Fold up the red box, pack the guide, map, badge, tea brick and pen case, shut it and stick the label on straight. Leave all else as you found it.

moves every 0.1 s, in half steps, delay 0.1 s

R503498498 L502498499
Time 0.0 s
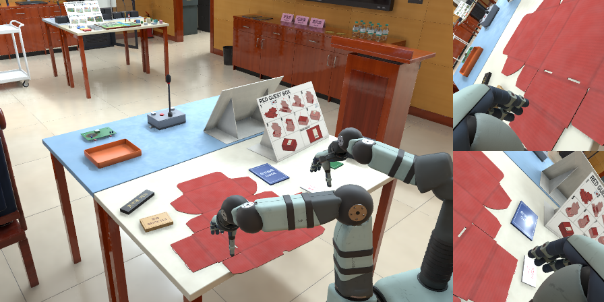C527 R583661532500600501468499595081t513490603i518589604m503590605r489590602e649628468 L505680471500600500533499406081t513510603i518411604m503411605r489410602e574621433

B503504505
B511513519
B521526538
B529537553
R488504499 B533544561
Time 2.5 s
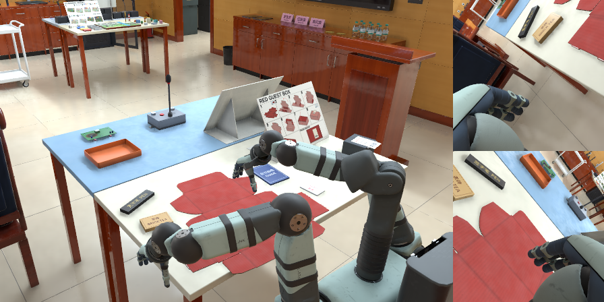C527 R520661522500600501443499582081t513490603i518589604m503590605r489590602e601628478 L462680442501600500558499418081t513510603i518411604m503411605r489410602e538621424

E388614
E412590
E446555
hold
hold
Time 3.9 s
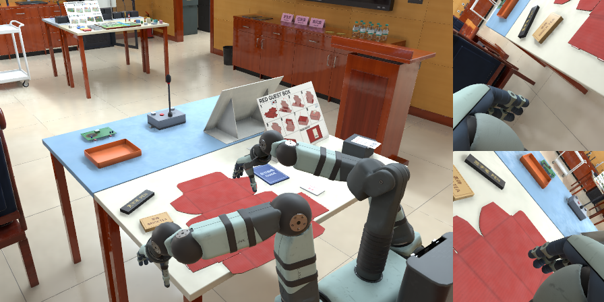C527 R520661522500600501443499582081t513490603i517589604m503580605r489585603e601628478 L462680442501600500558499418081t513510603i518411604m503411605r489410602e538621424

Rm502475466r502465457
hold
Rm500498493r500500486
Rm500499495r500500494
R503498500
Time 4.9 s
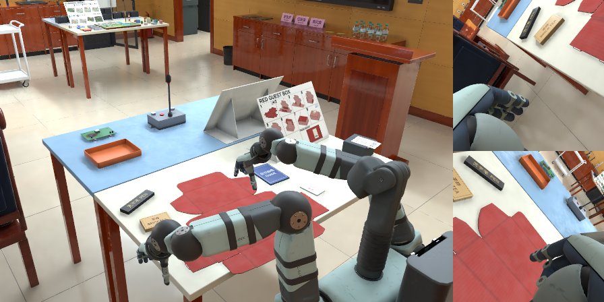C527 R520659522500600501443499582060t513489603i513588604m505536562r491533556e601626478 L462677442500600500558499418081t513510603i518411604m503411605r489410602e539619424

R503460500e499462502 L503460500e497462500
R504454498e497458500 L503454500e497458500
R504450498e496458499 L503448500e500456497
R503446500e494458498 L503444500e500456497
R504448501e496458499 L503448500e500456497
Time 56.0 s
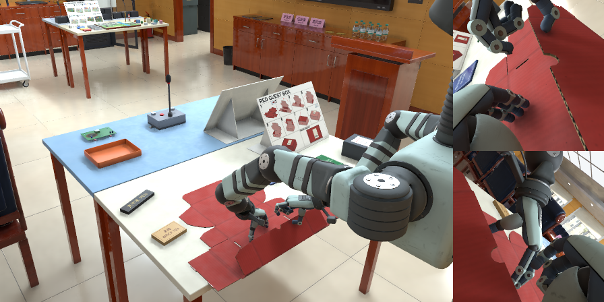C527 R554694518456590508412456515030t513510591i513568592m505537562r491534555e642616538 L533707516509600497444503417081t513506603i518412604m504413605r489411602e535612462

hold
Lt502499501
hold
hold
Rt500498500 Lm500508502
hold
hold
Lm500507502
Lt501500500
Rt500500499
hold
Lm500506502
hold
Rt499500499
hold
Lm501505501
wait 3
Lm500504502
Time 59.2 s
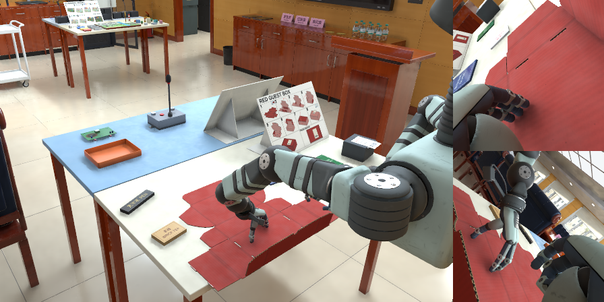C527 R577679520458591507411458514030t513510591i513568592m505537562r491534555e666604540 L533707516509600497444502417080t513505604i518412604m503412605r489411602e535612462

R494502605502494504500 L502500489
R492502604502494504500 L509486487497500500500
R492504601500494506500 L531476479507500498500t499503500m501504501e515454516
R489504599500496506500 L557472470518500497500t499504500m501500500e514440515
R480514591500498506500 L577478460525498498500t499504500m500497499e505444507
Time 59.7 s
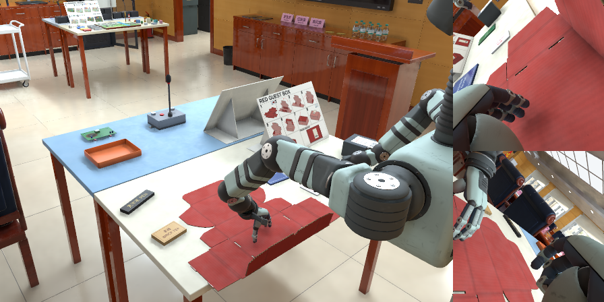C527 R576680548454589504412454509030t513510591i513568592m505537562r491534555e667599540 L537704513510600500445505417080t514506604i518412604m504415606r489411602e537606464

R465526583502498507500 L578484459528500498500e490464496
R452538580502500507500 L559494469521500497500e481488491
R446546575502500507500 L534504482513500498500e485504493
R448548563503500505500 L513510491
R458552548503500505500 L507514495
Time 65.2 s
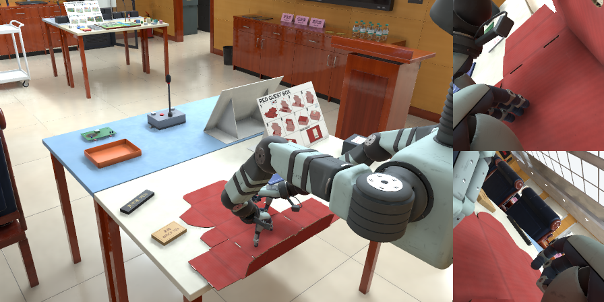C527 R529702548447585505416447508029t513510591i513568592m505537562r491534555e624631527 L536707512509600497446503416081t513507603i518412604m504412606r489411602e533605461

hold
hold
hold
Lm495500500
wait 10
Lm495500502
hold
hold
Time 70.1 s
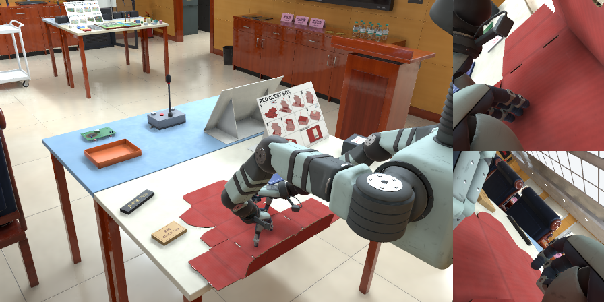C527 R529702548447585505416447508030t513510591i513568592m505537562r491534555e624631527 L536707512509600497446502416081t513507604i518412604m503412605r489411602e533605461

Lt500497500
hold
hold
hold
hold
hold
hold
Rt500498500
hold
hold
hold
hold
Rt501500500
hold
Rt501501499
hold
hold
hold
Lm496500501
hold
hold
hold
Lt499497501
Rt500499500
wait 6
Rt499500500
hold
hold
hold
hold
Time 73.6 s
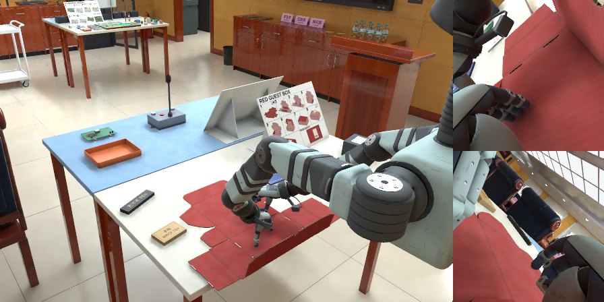C527 R529702548447585505416447508030t512510591i513568592m505537562r491534555e624631527 L536707512509600497446502416081t513507603i518412604m503412605r489411602e533605461

Rt500501500
hold
R502498501
R512476513
R530446529t501500500
R547434543 Lm496500500
R556442548
R558446550
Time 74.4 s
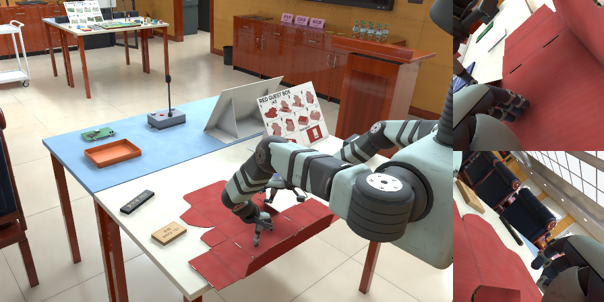C527 R534695552447585505416447508029t513511591i513568592m505537562r491534555e630621533 L536707512509600497446502416081t513507603i518412604m503412605r489411602e533605461

R553438546e557452528 Lm496500501
R533454529e541466517
R514480512 Lm496500502
hold
hold
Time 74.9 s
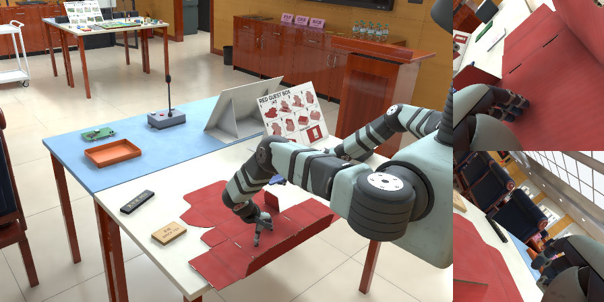C527 R546682562447585505416447508029t513510591i513568592m505537562r491534555e641611539 L536707512509600496446502416081t513507603i518412604m503412604r489411602e533605461

hold
Lt500497501
R498502499
hold
R497502500 Lm496499502
Lt500497500
Lt500498500
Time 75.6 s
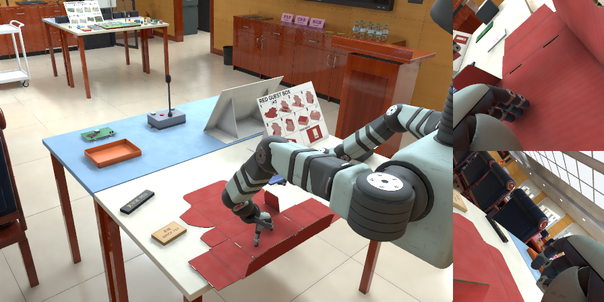C527 R546682562447585505416447508029t513510591i513568592m505537562r491534555e641611539 L536707512509600497446502416081t513507604i518412604m503412605r489411602e533605461

hold
Lt500498500
Lm497499501
Lt500497501
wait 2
Rt500499502i500502503m500500502
Rt501494508i501508509m499501514r500498508
Rt502488512i502515512m498517533r499506530 Lm496499501
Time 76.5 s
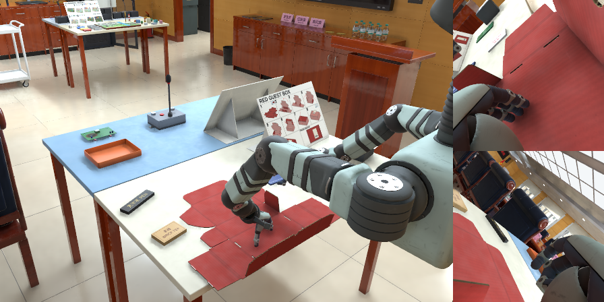C527 R546682562447585505416447508031t513510592i513570593m505536563r491534556e641611539 L536707512509600497446502416081t513506604i518412604m504412606r489411602e533605461

Rt499482511i504516510m498537540r498528545
Rt500485506i504512504m499547530r498551538 Lt500498500
Rm500539512r499547520
Rt499496499i502502500m500522501r500530503
Rm500510499r500515498
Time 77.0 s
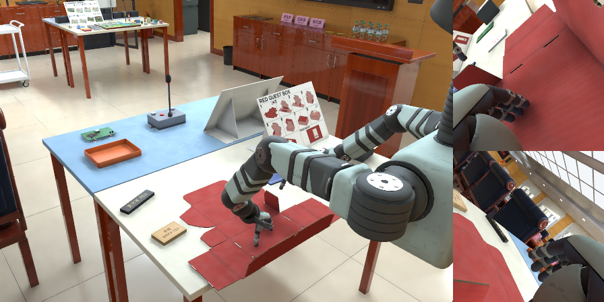C527 R546682562447585505416447508081t514491604i517589604m503583606r489579604e641611539 L536707512509600497446503416081t513506603i518412604m504412606r489411602e533605461

Lm496499500
Rr500505499
hold
hold
R537496482500498494500t500502501i500498501m500498500r500497500 Lm496499501
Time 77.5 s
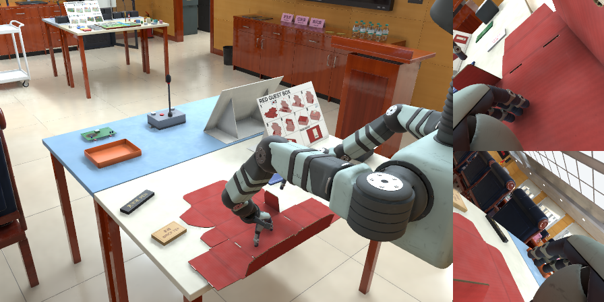C527 R546682562447585505416447508081t513489603i518588604m503589606r489590602e641611539 L536707512509600497446502416081t513507603i518412604m503412605r489411602e533605461

R574490463499494486500t500506502i500494501m500494500r500493500 Lt499497501
R593488456499492483500t500509502i500491501m500491500r500490500 Lt499497501
R595488455499492483500t500511501i500490500m500489500r500489500
R595490455499492483500t500511500i500490500m500489500r500489500
R593490456499492483500t500509499i500491499m500490499r500494500
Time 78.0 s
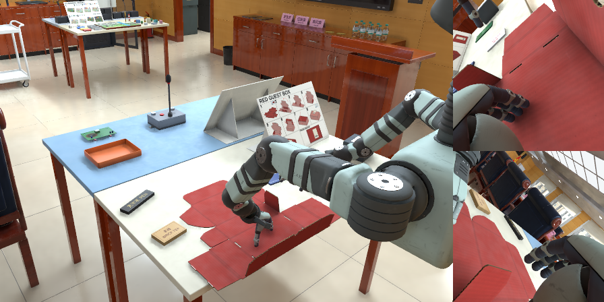C527 R566680552457590503410457504066t513499605i518578606m503579606r489578602e654600541 L536707512509600496446502416081t513507603i518412604m503412605r489411602e533605461

R593490456499492483500t500507500i500496500m500496500r500495500e577462490 Lm496499502
R592490455499490483500t500502500i500497500m500496500r500497500
R595490455500490482500t500503500i500498500m500499500
R593490456500492482500t500511499i500492499m500496499 Lt500498500
R592494455499492486500t500501500i500499500m500499500
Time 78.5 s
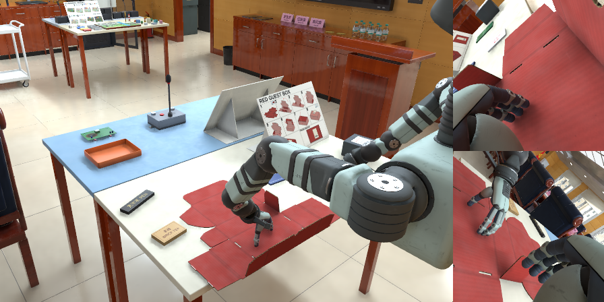C527 R591678541471596500404471497051t513508605i518570605m503571605r489572602e674589538 L536707512509600497446502416081t513506604i518412604m503412605r489411602e533605461

R590496454499492489500i500502500
R583502453498494493500 Lm496498501
R575510453498496499500i500502500
R562526453499496504500e562528461
R548546454499498507500e545540473
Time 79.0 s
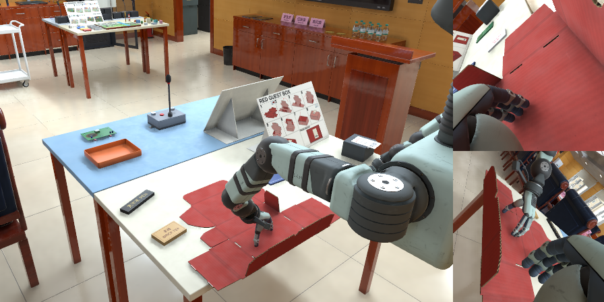C527 R614678529476597498403476493050t513508605i518571605m503571605r489571602e696588527 L536707512509600497446503416081t513506603i518412604m503412605r489411602e533605461

R530558460498502509500e546570468
R509560471498504509500e562612443
R494560479501506508500e557632425
R483562480501508511500e539634418
R458564475500514516500e512638418
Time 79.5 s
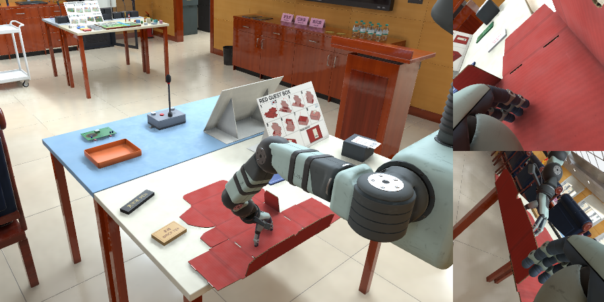C527 R618693520468595499405468495050t513508605i518571605m503571605r489571602e709610514 L536707512509600497446503416081t513507603i518412604m503412605r489411602e533605461

R443556472498520517500e493626423 Lm497498501
R434540475500526518500
R446522485501526514500
R471510494
R490502499
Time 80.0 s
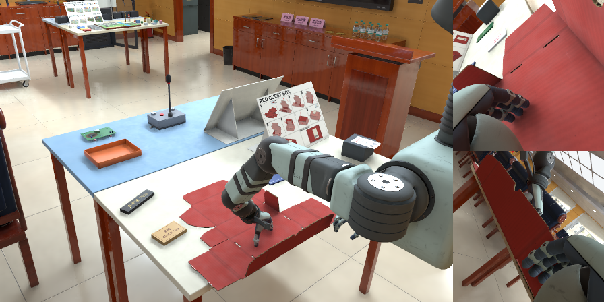C527 R605704515456589506411455512050t513508605i518571605m503571605r489571602e708639495 L536707512509600497446503416081t513506603i518412604m503412605r489411602e533605461

hold
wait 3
Lm497499500
Lt501498500
R488502511500508503500
R472502523500516506500 Lt501498501
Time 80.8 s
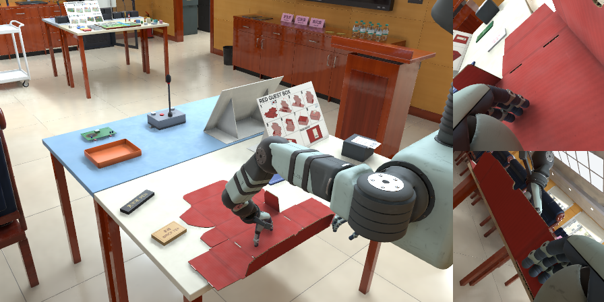C527 R604704515455589506412455513050t513508605i518571605m503571605r489571602e708640494 L536707512509600497446502416081t513506603i518412604m503412605r489411602e533605461

R464496532502518504500
R463488540500514500500
R463484537498512493500
R458482530496514489500
R454484516495514485500 Lm497499501
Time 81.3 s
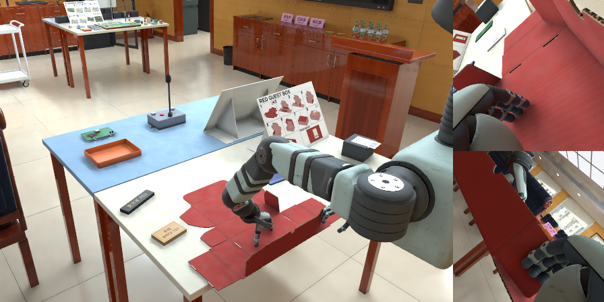C527 R596702524457590512414456525049t513508605i518571605m503569605r490571602e702647494 L536707512509600496446502416081t513506604i518412604m503412605r489411602e533605461

R451484502494516482500m500502500 Lm497499502
R451486487494518482500m500503500e451544489
R453490472494518482500m500502500e446556461
R459492462492518482500e444560446
R474494469493514486500i501504500e459540456
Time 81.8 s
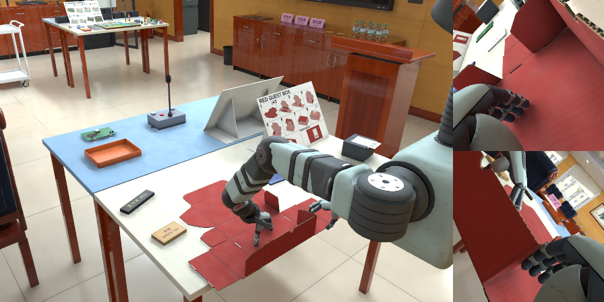C527 R585699522473596512414470541049t513508605i517568605m503571605r490571602e691656492 L536707512509600497446502416081t513506604i518412604m503412605r489411602e533605461

R489498482m500499500
hold
hold
hold
hold
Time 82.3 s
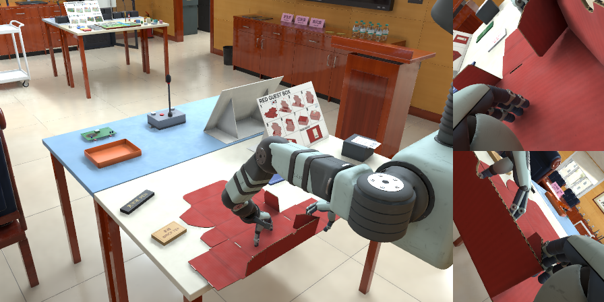C527 R583698519478597511414475545050t513508605i518572605m503570605r490571602e686662487 L536707512509600497446502416081t513506604i518412604m504412605r489411602e533605461

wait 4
Ri500499501
hold
Lm496499501
Ri500499500
hold
Lt500499500
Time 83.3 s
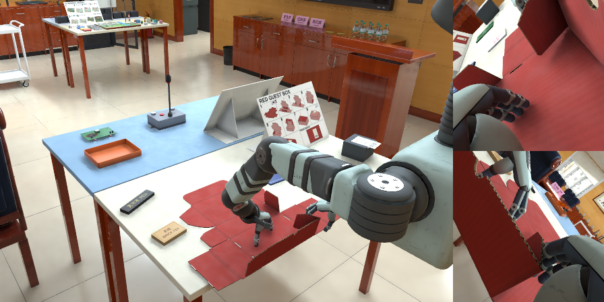C527 R583698519478597511414475545050t513508605i518571606m503570605r490571602e686662487 L536707512509600497446502416081t513506604i518412604m503412605r489411602e533605461

hold
Ri500499499
Lt500498500
Lt500499500
Ri501501500
Lm496499500
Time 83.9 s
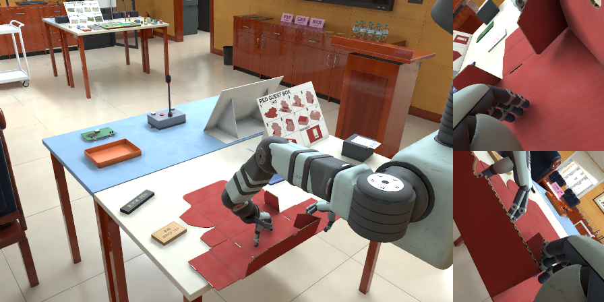C527 R583699519478597511414475545049t513508605i517569605m503570605r490571602e686662487 L536707512509600497446502416081t513506603i518412604m503412605r489411602e533605461

hold
hold
hold
Ri500501500
hold
hold
hold
Lm497499501
Lm497499502
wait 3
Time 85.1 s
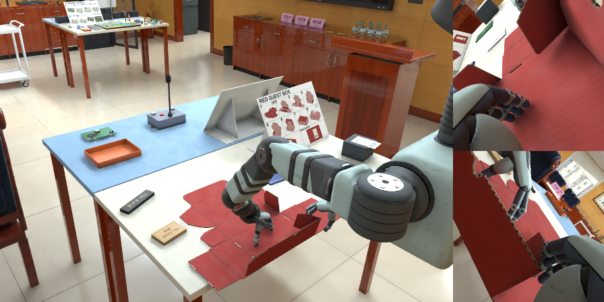C527 R583699519478597511414475545050t513508605i518570605m503570605r490571602e686662487 L536707512509600497446502416081t513507603i518412604m503412605r489411602e533605461

hold
hold
Ri500501501
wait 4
Ri500500499
hold
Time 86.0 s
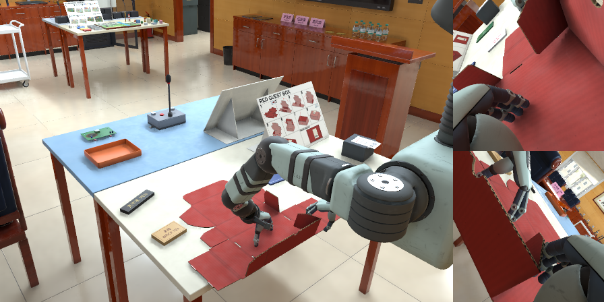C527 R583698519478597511414475545050t513508605i517571606m503570605r490571602e686662487 L536707512509600497446502416081t513507603i518412604m503412605r489411602e533605461

Lm497498501
hold
Ri501500500
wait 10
Ri500499500
hold
hold
hold
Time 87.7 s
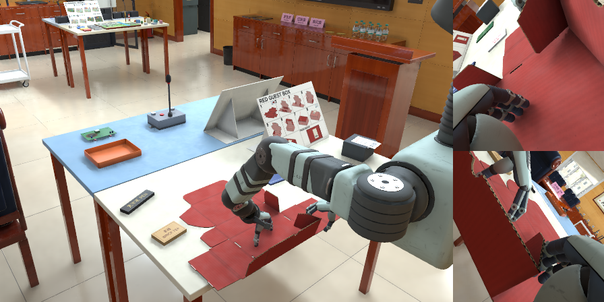C527 R583699519478597511414475545050t513508605i518570605m503570605r490571602e686662487 L536707512509600497446502416081t513507603i518412604m503412605r489411602e533605461

hold
hold
hold
hold
Ri500500501
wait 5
Ri500500499
hold
hold
hold
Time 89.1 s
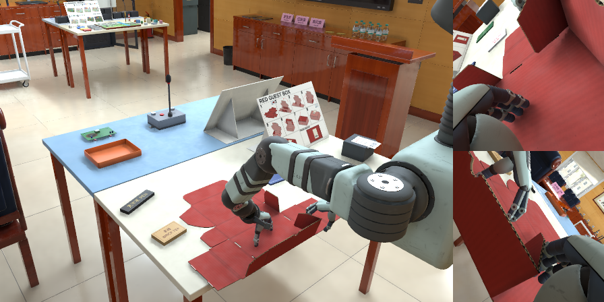C527 R583699519478597511414475545050t513508605i517570605m503570605r490571602e686662487 L536707512509600497446502416081t513506603i518412604m503412605r489411602e533605461

Ri501501500
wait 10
Ri500501500 Lm497498500
hold
hold
hold
hold
hold
Lm497499501
hold
Ri500500501 Lm496499502
hold
hold
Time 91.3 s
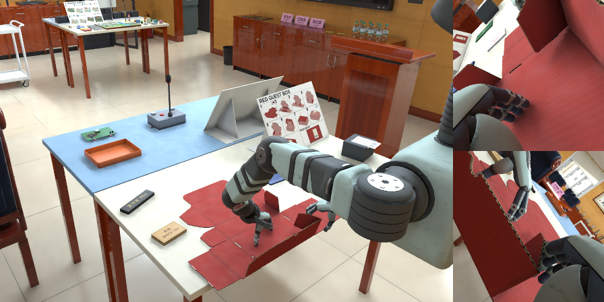C527 R583699519478597511414475545050t513508605i518571605m503570605r490571602e686662487 L536707512509600496446502416081t513507603i518412604m503412605r489411602e533605461

hold
Ri500500499
Lm497499501
Ri500500499
hold
hold
hold
Ri501500500
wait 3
